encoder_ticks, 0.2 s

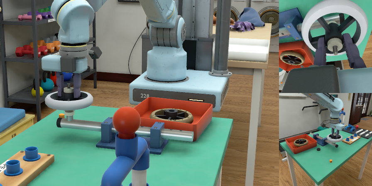R joints 2 50 -11 69 -11 74 -34, 690 -90 900, 0 0 -100, -1 -100 0, 31. Torso joints 462. Camera 1704 361 1198, -93 -26 -26, -27 96 1
2074,2612,1919,2831,1924,2885,1661,31,462

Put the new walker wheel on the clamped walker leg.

2074,2616,1920,2838,1929,2872,1666,0,462
